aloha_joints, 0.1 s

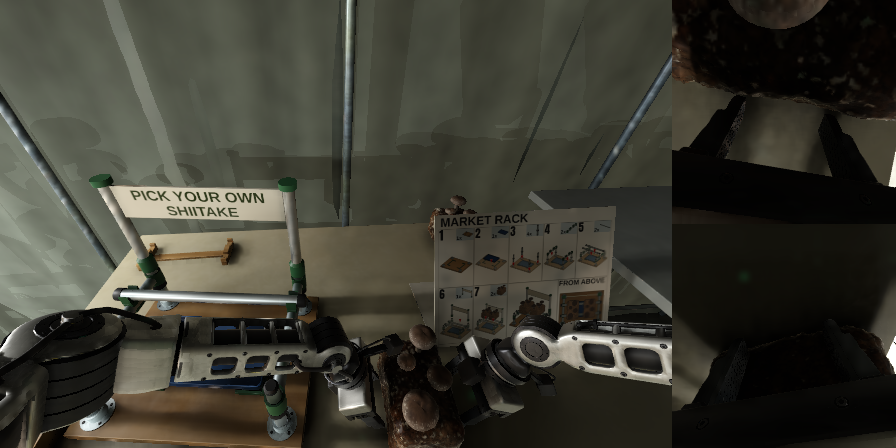R joints 26 76 -72 109 82 -38 -53, 296 -286 30, 8 40 -91, -98 21 1, 70. L joints 64 -1 -110 77 -104 44 -21, 328 -143 30, -9 -40 -91, -98 22 0, 70. Torso joints 462. Base. Camera 125 -20 610, 78 -18 -60, -23 -97 0
[1.124, -0.009, -1.924, 1.350, -1.810, 0.760, -0.361, 0.64, 0.452, 1.324, -1.249, 1.904, 1.425, -0.655, -0.932, 0.64, 0.462, 0.000, 0.000, 0.000]

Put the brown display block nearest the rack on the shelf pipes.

[1.106, -0.035, -1.929, 1.310, -1.811, 0.752, -0.371, 0.64, 0.511, 1.297, -1.327, 1.886, 1.400, -0.634, -0.903, 0.64, 0.462, 0.000, 0.000, 0.000]
